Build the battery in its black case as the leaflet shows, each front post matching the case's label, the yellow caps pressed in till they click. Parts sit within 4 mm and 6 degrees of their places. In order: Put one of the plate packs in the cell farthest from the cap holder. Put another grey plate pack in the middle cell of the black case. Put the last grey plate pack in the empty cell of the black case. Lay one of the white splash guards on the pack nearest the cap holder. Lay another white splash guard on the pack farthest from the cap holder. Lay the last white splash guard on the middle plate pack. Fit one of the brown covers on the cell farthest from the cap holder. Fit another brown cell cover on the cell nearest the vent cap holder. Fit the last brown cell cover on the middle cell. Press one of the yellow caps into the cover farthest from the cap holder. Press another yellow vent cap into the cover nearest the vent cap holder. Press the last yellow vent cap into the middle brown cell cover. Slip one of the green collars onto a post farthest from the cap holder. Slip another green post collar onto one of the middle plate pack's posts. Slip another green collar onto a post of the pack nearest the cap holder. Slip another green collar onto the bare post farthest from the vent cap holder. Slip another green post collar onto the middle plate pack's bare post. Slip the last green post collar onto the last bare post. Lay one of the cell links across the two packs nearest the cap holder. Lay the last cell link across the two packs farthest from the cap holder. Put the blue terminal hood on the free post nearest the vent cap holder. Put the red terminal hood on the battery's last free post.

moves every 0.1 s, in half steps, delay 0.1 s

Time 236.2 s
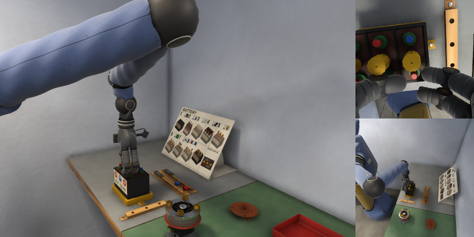C513 R452608489500600500541500409021t500475660i515520661m485517660e492480398

Rt500483509i500513506
Rt500484509
Rt500484506
Rt500486503m500501500
Rt500486501
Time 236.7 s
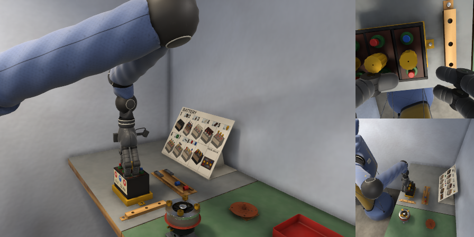C513 R453607488499600501540501408051t500466665i515539667m485539668e492480395

Rt500487499
R494500506
R496492504t500488501
R498478510
R503460520497498500500
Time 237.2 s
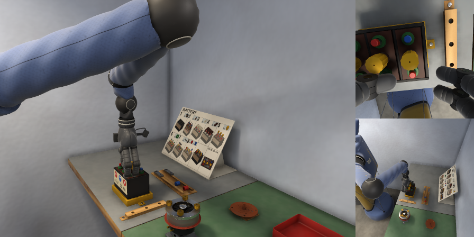C513 R453607488499600501540501409056t500461662i515539667m485539668e492480396

R512452538497498503500t500498501e488474522
R526456564496500504500t500502503e491474542
R540478587496500507500t500505502e493484568
R547504602497500508500e497500586
R547534605497500508500
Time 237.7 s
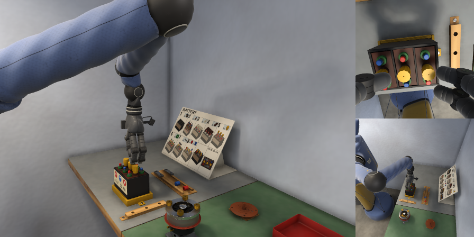C513 R458598501496600498541500409061t500456666i515539667m485539668e490474405

R544556600496500507500t500502500
R543572595497498506500
R540578592500498506500e502550599
R540578587500500506500e497552595
R537572581500500506500
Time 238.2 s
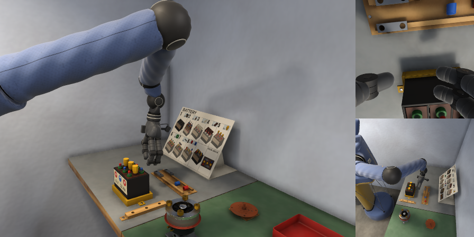C513 R470613527488599494542499409058t500459666i515539667m485539668e490482433

R530560565500500503500
R518540544501500501500e505558542
R508520523e511552514
hold
R499500499501500499500
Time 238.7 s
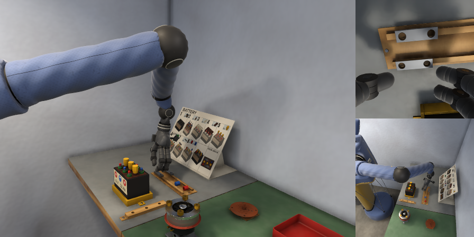C513 R477626542484598492542500409058t500459666i515540667m485539668e490494448

hold
R496498501
hold
R497500500
R497512500
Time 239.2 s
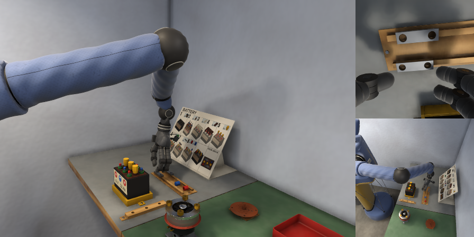C513 R477626543484599493542500409058t500459666i515540667m485539668e490495448

R496524501
R496526501e504530510
R499520501e507534504
R499510499e508534500
R497504497e507528499
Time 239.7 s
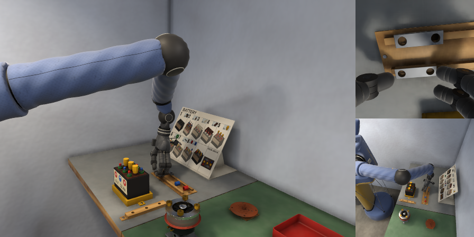C513 R477632543484599493542500409058t500459666i515540667m485539668e491499449

R496500499e503518503
Re501514504
hold
hold
R497500500t500502498i500495494m500496494
